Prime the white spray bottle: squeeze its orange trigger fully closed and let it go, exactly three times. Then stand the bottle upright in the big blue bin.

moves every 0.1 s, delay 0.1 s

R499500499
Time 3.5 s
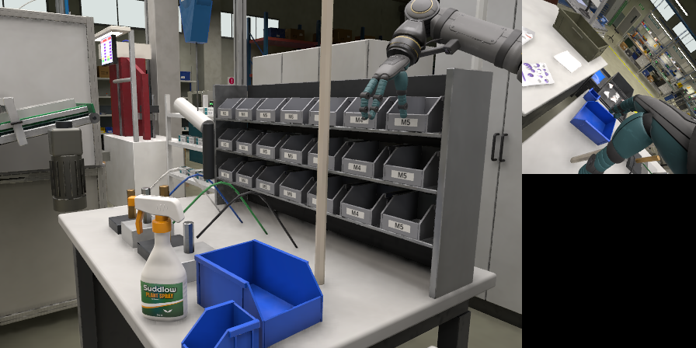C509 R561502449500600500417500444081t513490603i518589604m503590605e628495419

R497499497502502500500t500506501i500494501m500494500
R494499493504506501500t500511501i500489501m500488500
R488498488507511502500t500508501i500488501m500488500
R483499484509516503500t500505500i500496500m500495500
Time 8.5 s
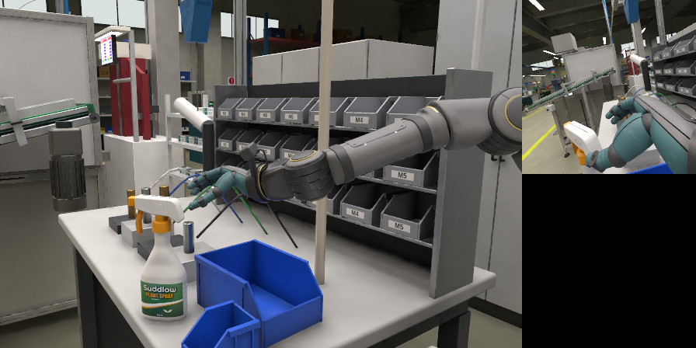C509 R472537428411545496485479597056t512505604i518574605m503574605e595504408

R481506497490513506500t500501500i500498500m500498500
R479507497489514506500t500510499i500493500m500497499
R479508497489514506500t500502500i500498500m500498500
R480507498490513506500t500507500i500495500m500497500
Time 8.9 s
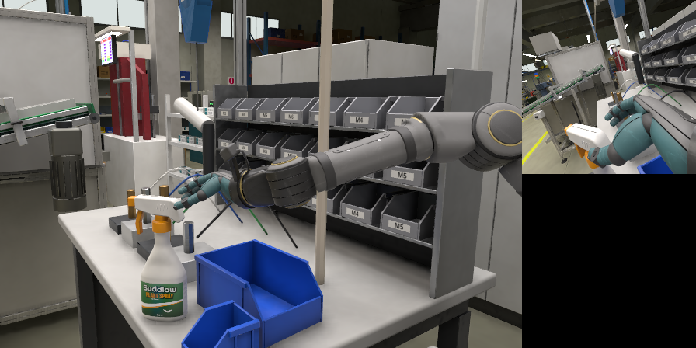C509 R466538427408539504499489599044t513512604i518568605m504569605e588510407

R481507498491511505500t500497500i500500501m500499500
R482507499493509504500i500501500
R483506500495506503500t500497500i500501500
R487505500497504502500
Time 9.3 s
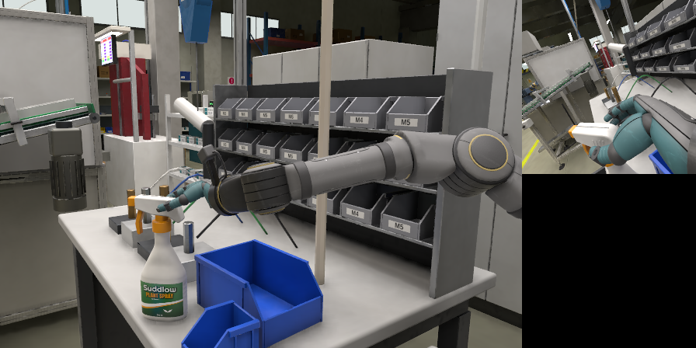C509 R460541427407535511511498599044t513511604i518568606m504568605e580519404

hold
hold
hold
hold
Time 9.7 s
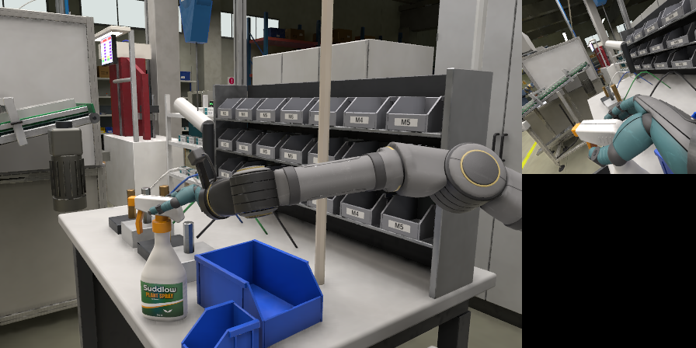C509 R458542427407534513514500599044t513511604i518568605m504568605e576525401

hold
Rt500503500i500497500m500498500
Rt500505500i500495500m500495500
Rt500505500i500495500
Rt500504500i500495500m500495500
Rt500504500i500494500m500496500
Ri500494500m500496500
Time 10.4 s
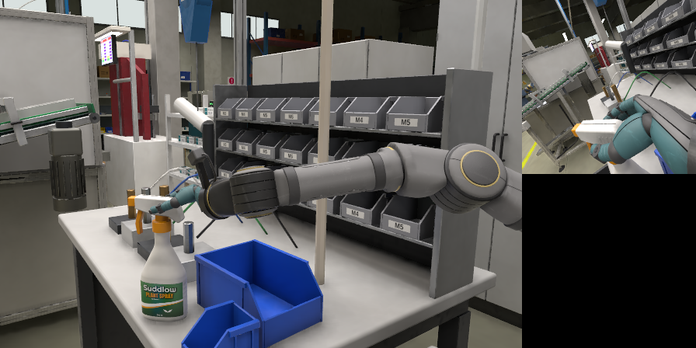C509 R457542427407534513514500599034t513516604i518562605m504563605e576525401

Rt500503500i500494500m500496500
Rt500504500i500494500m500496500
Ri500499499m500496500
Rt500504500m500496500
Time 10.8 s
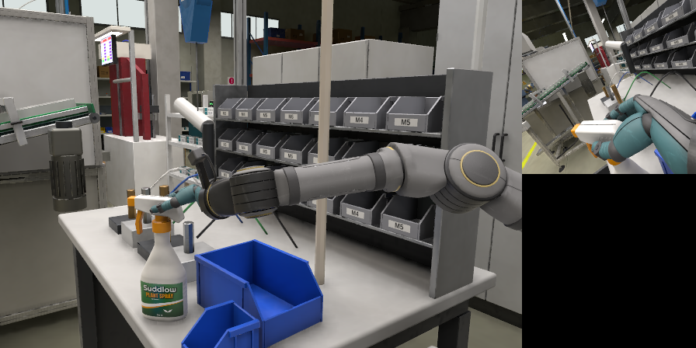C509 R458542427407534513514500599025t513519604i518556606m504558605e576525401

Rt500499500i500501500m500496500
Rt500502500i500498500m499500500
Rt500509498i500494499m500498499
Rt501516496i500490497m500496498
Rt501517495i499489497m501495498
Rt502517495i499488497m500493498
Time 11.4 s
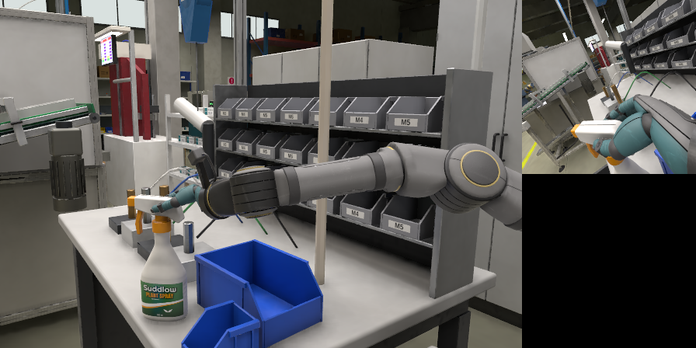C509 R457542427407534513514500599020t513523604i518555605m503555605e576525401

hold
hold
Ri500489496
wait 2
R503493497500502500500
R506488493500504500500
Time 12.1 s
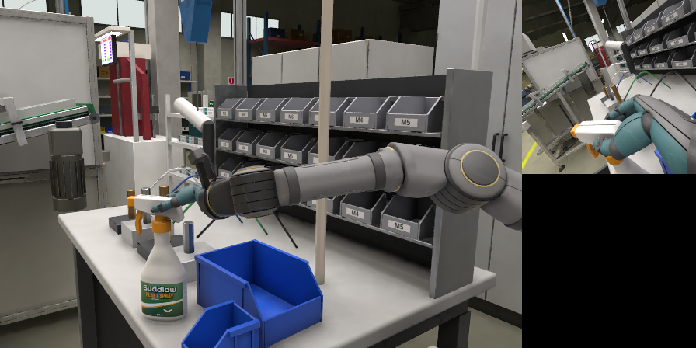C509 R458542427407534513514500599019t513523604i518554605m503555605e576525401

R514486483500509500500
R522487474501514500500
R528492466501517500500
R530495464501519500500
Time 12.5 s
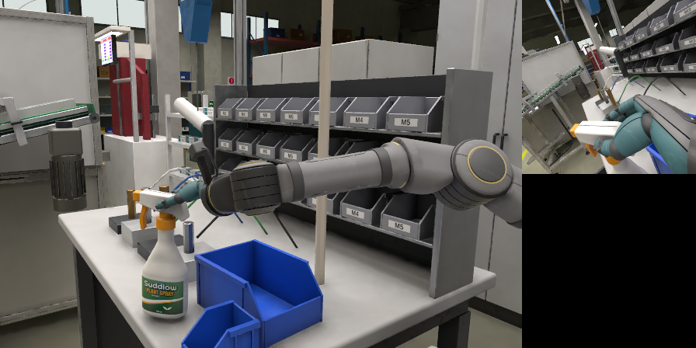C509 R462538422409535522523500597019t512523604i518554605m503555605e577523398

R528499468500518500500
R524501473500515500500
R517503481500511500500
R511505487500507500500
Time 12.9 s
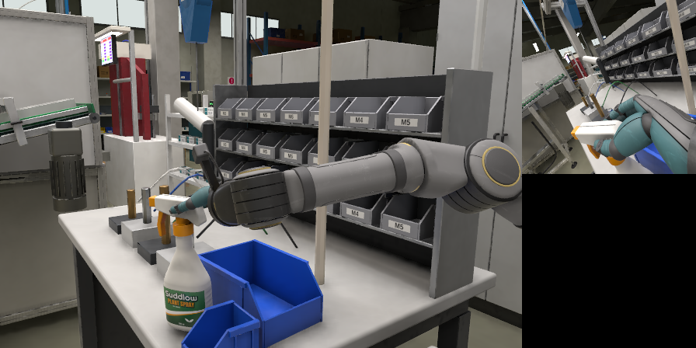C509 R470538413414535538540500592019t512523604i518554605m503555605e576522391

R506506493500504500500
R504507496
R502505498
R502503499500501500500
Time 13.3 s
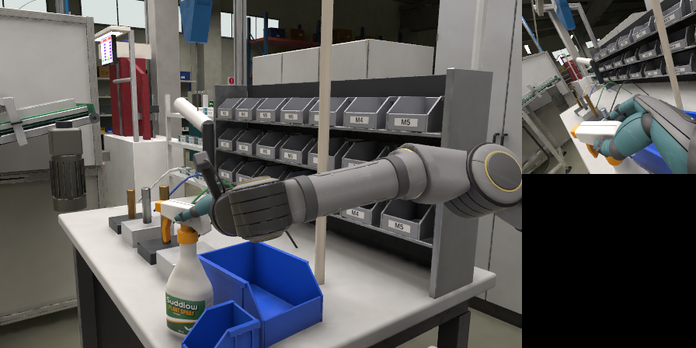C509 R472541411416535542544500590019t512523604i518554605m503555605e575524389

hold
hold
hold
R500500500t503516495i499490497
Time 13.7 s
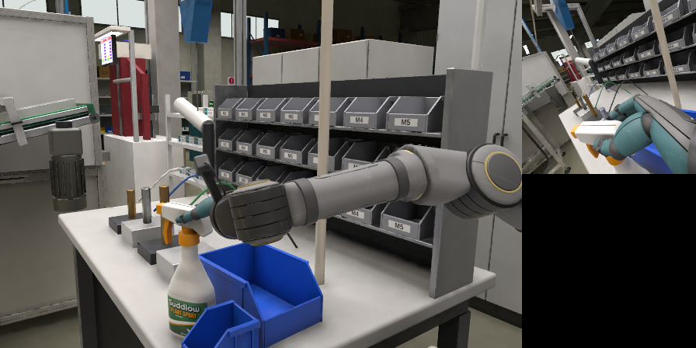C509 R472541411416535542545500589019t512523604i518554605m503555605e575524389

Rt503510498i499500499m501497498
Rt500490502i500522500m500511500
Rt499464497i501542493m500537496
Rt499450488i500547487m500549488
Rt500459485
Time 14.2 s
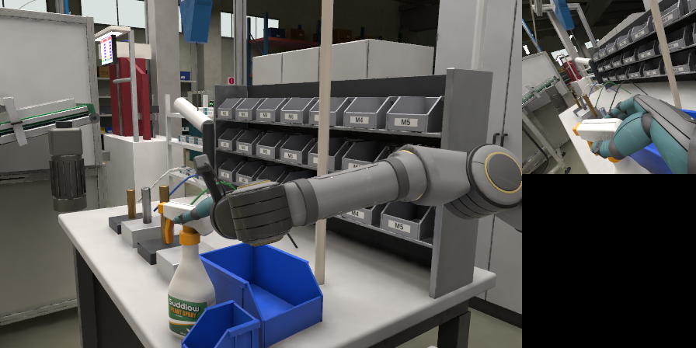C509 R472541411416535542545500589047t512512606i518574605m503568606e575524389

Rt500477487
Rt501491492i500508494m500509494
Rm500506496
Rt501498498
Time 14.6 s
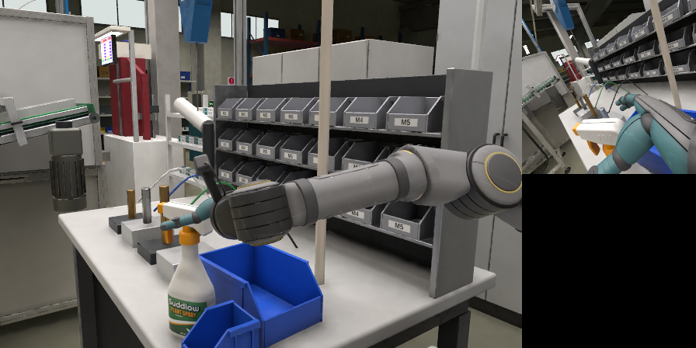C509 R472541411416535542545500589081t512471591i517607592m503607593e575524389

Rm500502499
Rt500499499i500501500
hold
hold
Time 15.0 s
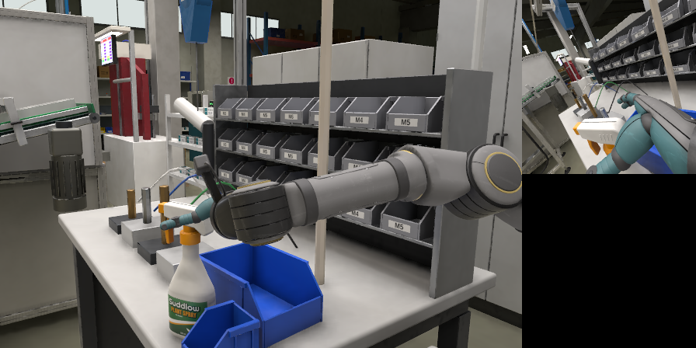C509 R472541411416535542545500589081t513469589i518610589m503611591e575524389

hold
hold
hold
hold
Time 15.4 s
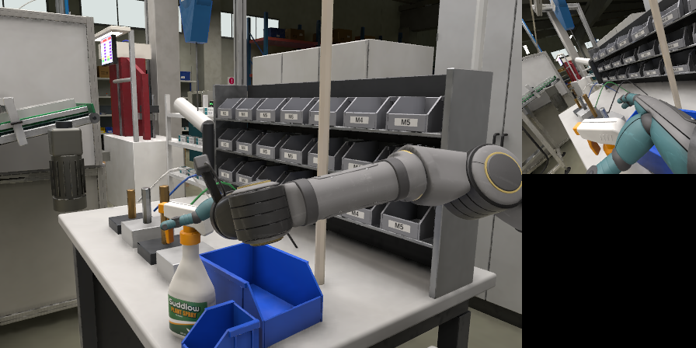C509 R472541411416535542545500589081t513469589i518610590m503611591e575524389

hold
R503498499500496500500t500504504i500495504m500495504
R506497499499492500500t500504505i500494505
R508496501498486500500t500504504i500494504m500495504
R509498503497481499500i500494504m500495504
R507499504497477499500t500502501i500495504m500495504
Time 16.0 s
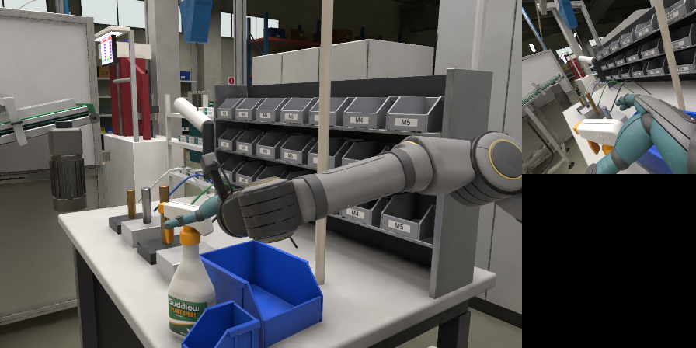C509 R473541410414535538541500591081t513472593i518606593m503607594e578519392

R506500505497475499500t500502501i500497503m500496503
R504501506497475499500t500503502
R503502506497475498500t500503502
R502502506496474498500t500503502e528482522
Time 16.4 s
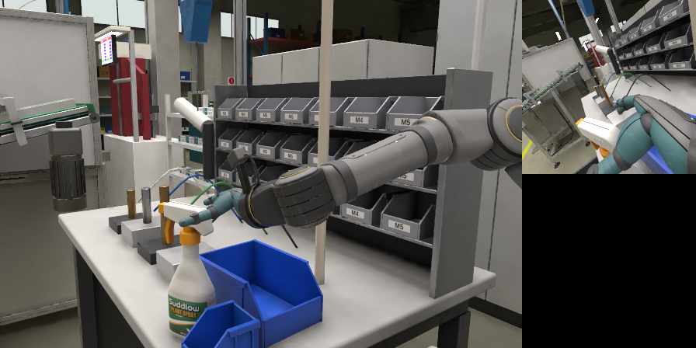C509 R475541411408536513515503599081t513475595i518601598m503601598e588508400

R502502506496474498500i500497501m500498501
R501502507496474498500i501500500m500500501
R500502507497474499500i500500499m500501500
R499502506497474499500i500501499m500501499
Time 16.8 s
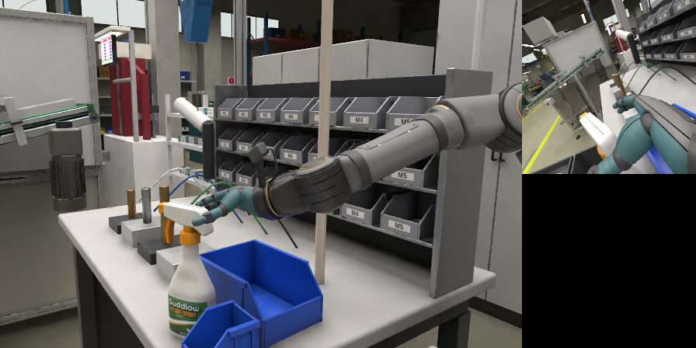C509 R475542412408538486487507599081t513478597i518599598m503600599e596503406

R499503506497474499500
R498503506496474498500
R498503506496474498500
R497503506496474499500
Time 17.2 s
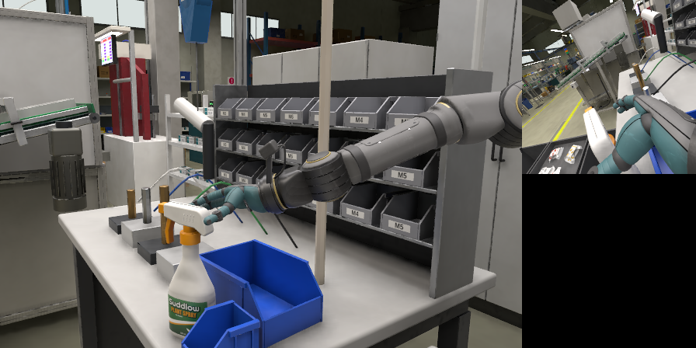C509 R475542413417538460461510591081t513478597i518600597m503601598e600502411

R496503505497473499500
R496503504497473500500
R495503503497473499500
R495504503497474499500
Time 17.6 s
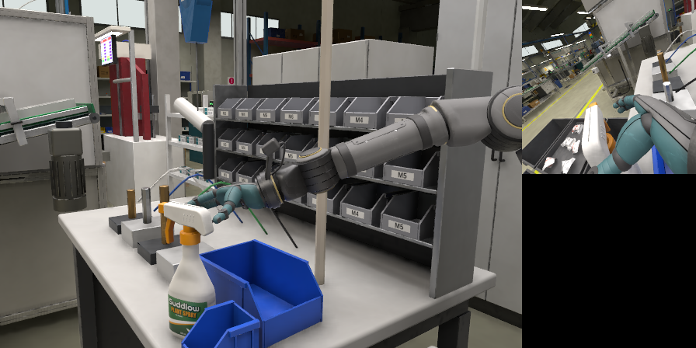C509 R474543415432537437437514576081t513478597i518600597m503601598e598504414

R495505502497475498500
R495506499497476499500
R494506497497479499500
R494506495498482499500
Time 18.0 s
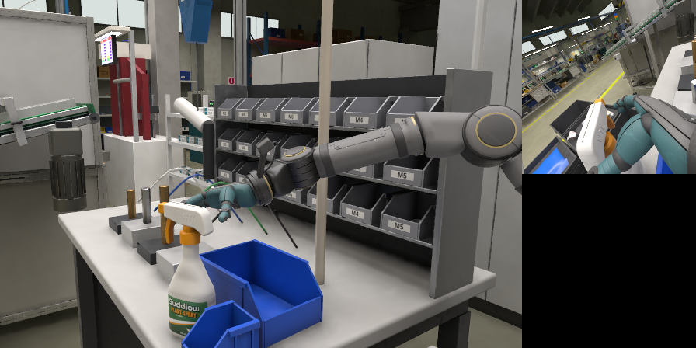C509 R473545415452535420419517556081t513478597i518600597m503601598e592512417

R494506493498486499500
R496505494
hold
hold
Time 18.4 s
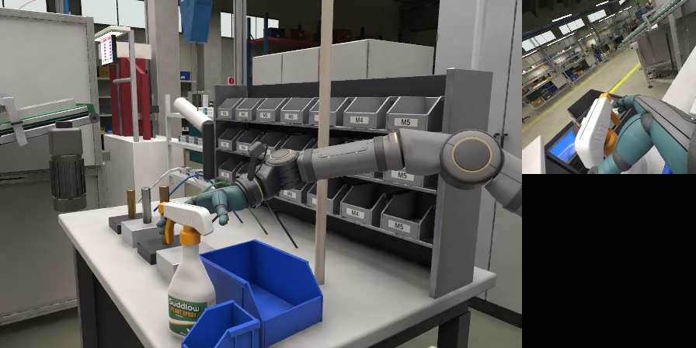C509 R472546413467534412411519541081t513478597i518600597m503601598e585521419

hold
hold
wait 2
Rt500505503i500496503m500495504
Rt500511506i500491506m500489506
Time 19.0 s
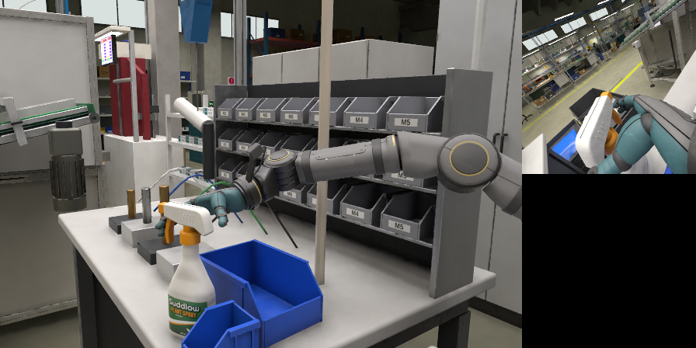C509 R472547413468533411410519540081t513478597i518600597m503601598e585522419

Rt500511506i500489506m500488506
Ri500488505m500488504
Rt500504502i500488503m500489502
Rm500503500
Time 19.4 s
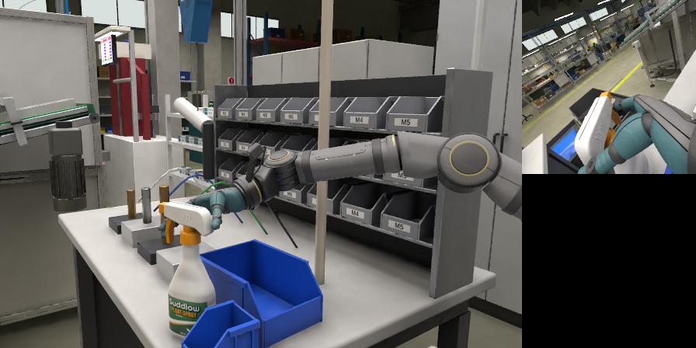C509 R472547413468533411410519540081t513489603i518587604m503589605e585522419

Rt500505501m500498500
Rt501518504i499489502m500494501
Rt501529503i499480502m500488501
Rt501531502i499477502m500487501
Rt501532502i499474500m500485499
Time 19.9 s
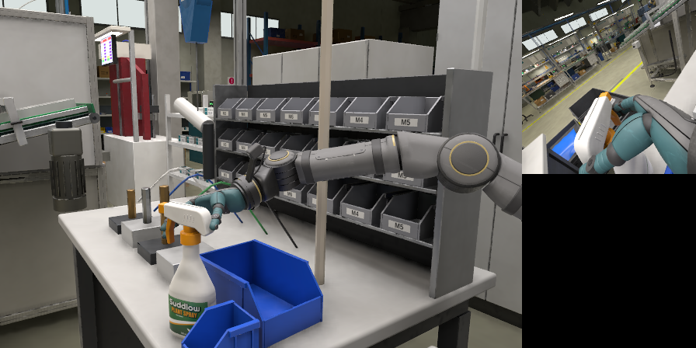C509 R472547413468533411410519540080t513493604i518584605m503587605e585522419

Rt499530501i500473499m501487499
Rt499529501
hold
hold
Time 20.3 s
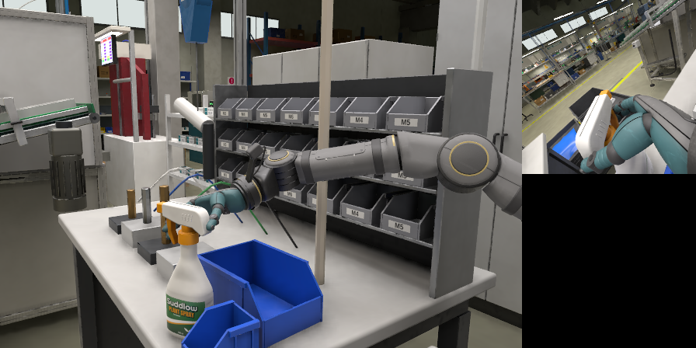C509 R472547412468533411410520540071t514497605i517581605m502581605e585522419

Rt499515502i500488501m501496500
Rt501500500i499500500m499500500
Rt501499500i500501500m500501500
Rt501500500i499500500m500499500
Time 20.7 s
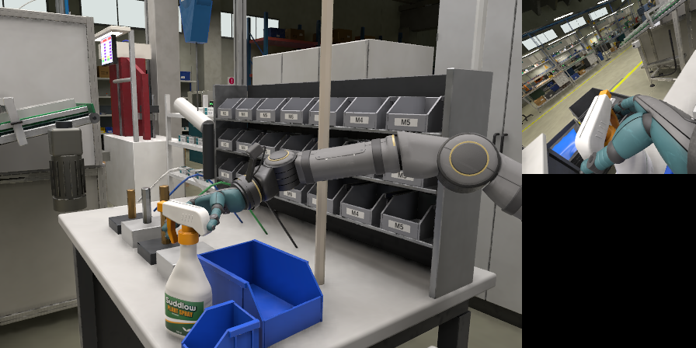C509 R472547413468533411410519540076t513495605i518583605m503584605e585522419

Rt501502501i499499501m500497501
Rt501503501i499500501m500497501
Rt501497499i500507499m500504500
Rt500495497i500509497m500506498
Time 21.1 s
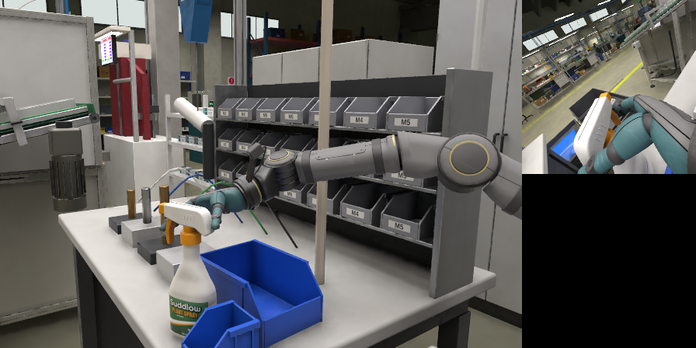C509 R472547413468533411410519540081t513489603i517586604m503588605e585522419

Rt500494496m500507497
Rt500495496i500502498m500503498
Rt500499499i500499500
Rt499502501
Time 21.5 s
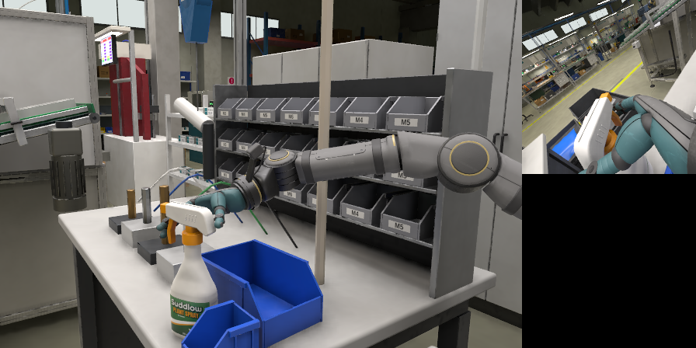C509 R472547413468533411410519540081t513484600i517594602m503595603e585522419

Rt498503502m501499501
Rt500502501
hold
hold
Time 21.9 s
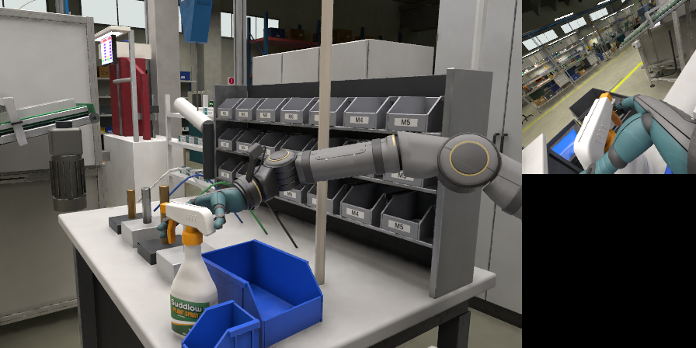C509 R472547413468533411410519540081t512485601i517593602m504594603e585522419

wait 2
Rt500504503i500494503m500494502
Rt500509504i500489503m500488502
Rt500510503i500488502m500488501
Rt500499499i500492501m500499500
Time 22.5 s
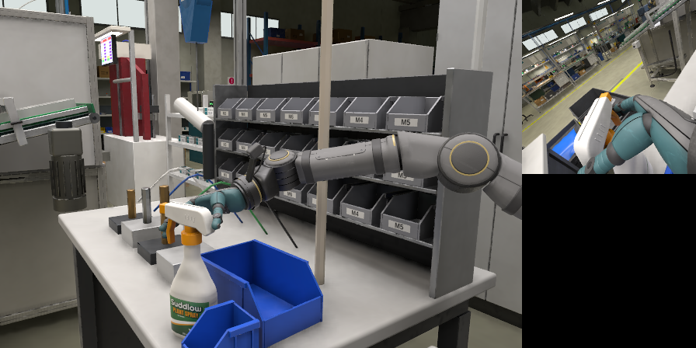C509 R472547413468533411410519540081t513488603i517588604m504588605e585522419

Rt500506502i500497502m500498501
Rt500519504i500490503m500494501
Rt501531504i500482502m500490501
Rt501533503i499479501m500488500
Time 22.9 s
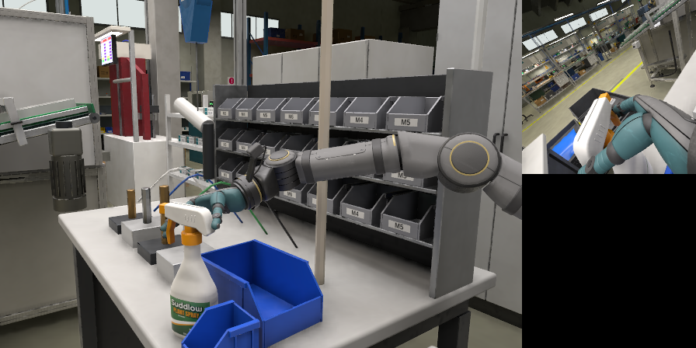C509 R472547413468533411410519540081t513489603i518584606m504587605e585522419

Rt500533503i499476500m500486500
Rt499530502
Ri500477500
Rt498529501
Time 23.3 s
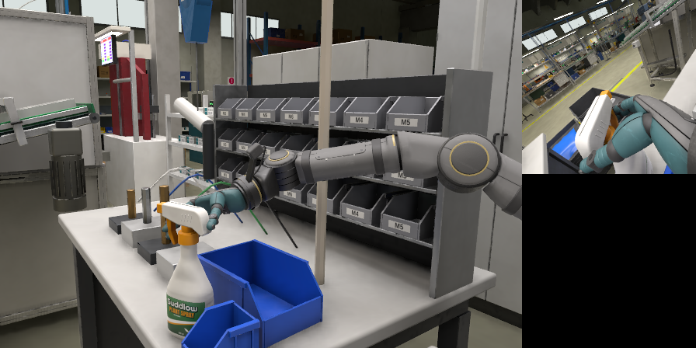C509 R472547413468533411410520540072t514496605i517581606m503581606e585522419

hold
hold
Rt499514502i500488501m501495500
Rt500499500i499500500m499500500
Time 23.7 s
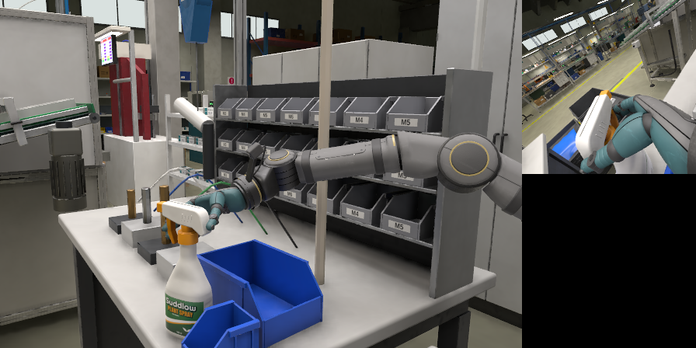C509 R472547413468533411410520540072t514497605i518581605m503581606e585522419

Ri500501500m500501500
Rt501500500i499500500m500499500
Rt501502501i499499501m500497501
Rt501503501i499500501m499497501
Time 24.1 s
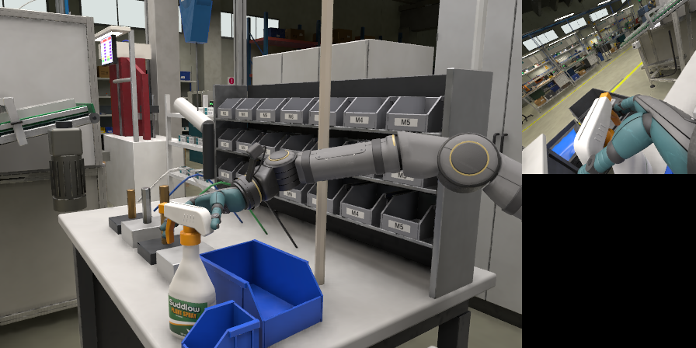C509 R472547413468533412410519540081t513489603i518585605m503588605e585522419

R500500499t501497498i500507497m499505498
Rt500496497i500508496m500506497
Ri500507496m500506497
Rt499497497i500505497m501502499
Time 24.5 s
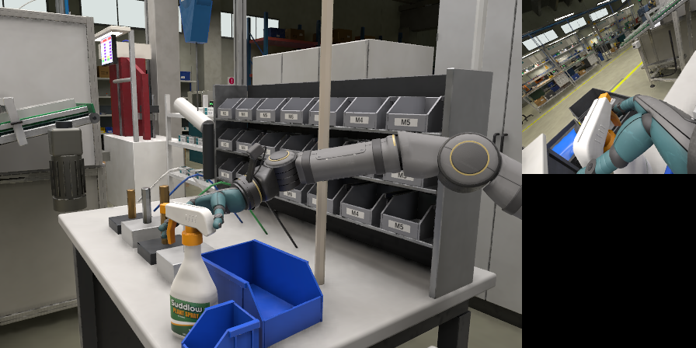C509 R472547412468533411410519540081t514485601i518590604m503593603e585522419

Rt500499499i500503498
Rt498501501i500502499
Rt497502502
Rt499501501
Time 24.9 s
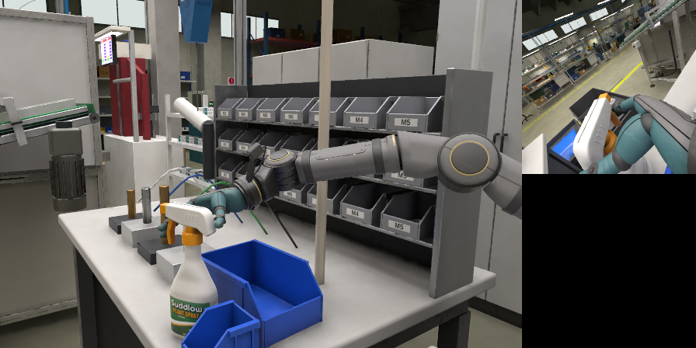C509 R472547412468533411410519540081t512485600i517591604m504594603e585522419

Rt502501500
Rt502500500
hold
hold
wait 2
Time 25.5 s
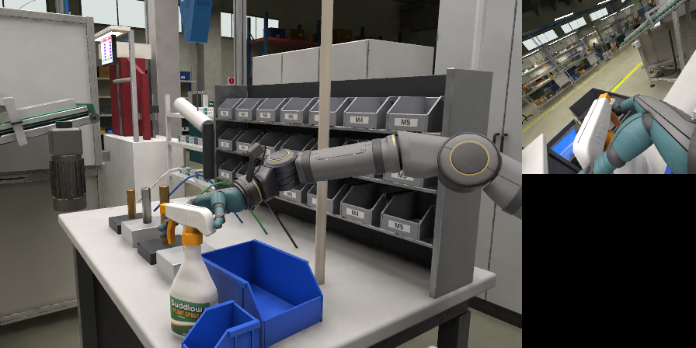C509 R472547412468533411410519540081t513485601i517591603m504594603e585522419

hold
R500500499
hold
hold
R499500499
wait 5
Rt500505502i500493502m500495502
Rt499511503i500487502m500489502
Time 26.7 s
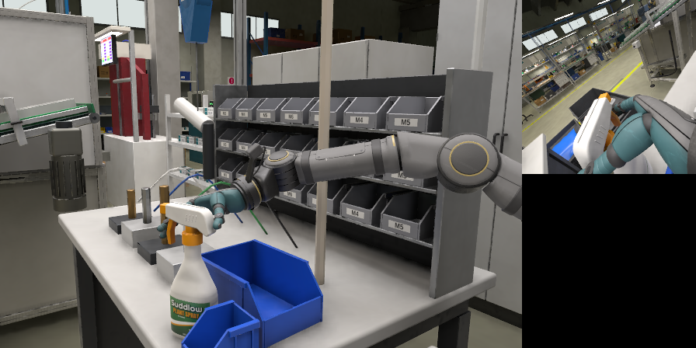C509 R472547412468533411410519540081t513485601i517591603m504594603e585522419

Rt499511503i500487501m500489502
Rt500498499i500502499m500490501
Rt500503501i500499501m500497501
Rt500516504i500490503m500494501
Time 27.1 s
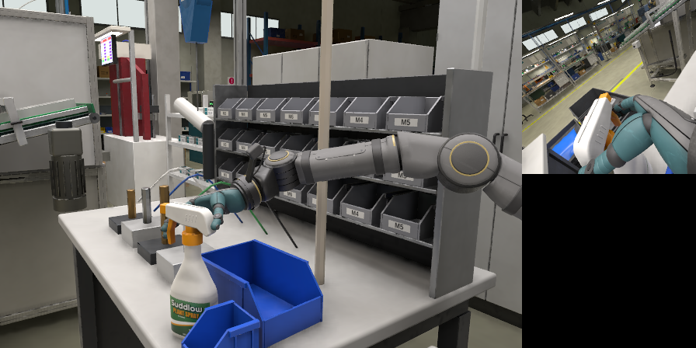C509 R472547412468533411410519540081t513488602i518583605m504585605e585522418

Rt501530504i500481503m500491501
Rt501532503i499480502m500489501
Rm500489500
Rt498526501i499480501
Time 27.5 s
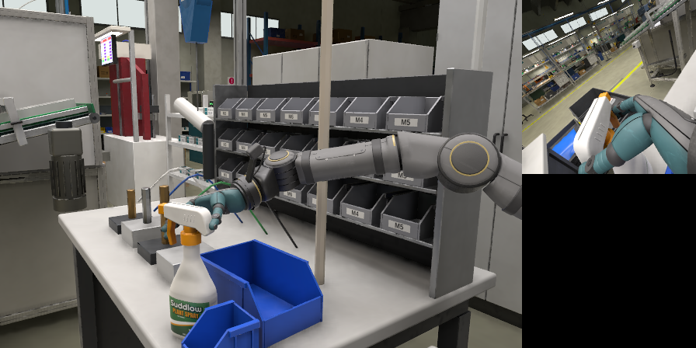C509 R472547412468533411410519540076t515494604i518582606m503583606e585522419

Ri500479501
hold
R500499499
hold
